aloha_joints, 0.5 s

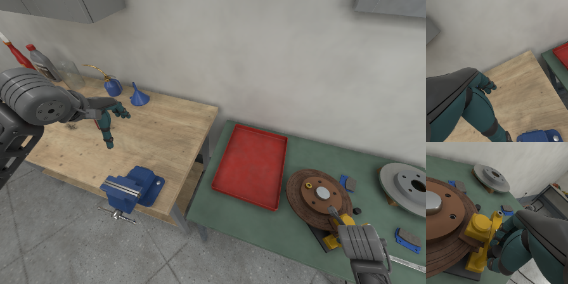R joints -16 26 6 129 -10 -106 76, 361 -435 117, 0 0 -100, 23 -97 0, 20, tips 15 27 124, 24 62 126, 7 63 125, -10 40 66. L joints 58 58 -36 112 59 -92 37, 557 308 397, 0 0 -100, -100 0 0, 96, tips 15 12 123, 21 -106 124, 4 -106 125, -13 -107 122. Torso joints 442. Base. Camera 235 5 779, 61 4 -79, 7 -100 0
[1.015, 1.012, -0.622, 1.952, 1.022, -1.600, 0.647, 1.00, 0.015, 0.012, 0.123, 0.021, -0.106, 0.124, 0.004, -0.106, 0.125, -0.013, -0.107, 0.122, -0.281, 0.454, 0.109, 2.252, -0.178, -1.854, 1.326, 0.21, 0.015, 0.027, 0.124, 0.024, 0.062, 0.126, 0.007, 0.063, 0.125, -0.010, 0.040, 0.066, 0.442, 0.000, 0.000, 0.000]

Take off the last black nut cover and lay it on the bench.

[1.015, 1.012, -0.622, 1.952, 1.023, -1.600, 0.646, 1.00, 0.015, 0.012, 0.123, 0.021, -0.106, 0.124, 0.004, -0.106, 0.125, -0.013, -0.107, 0.122, -0.281, 0.453, 0.108, 2.252, -0.179, -1.854, 1.327, 0.01, 0.017, 0.052, 0.116, 0.022, 0.047, 0.121, 0.006, 0.051, 0.121, -0.010, 0.040, 0.061, 0.442, 0.000, 0.000, 0.000]
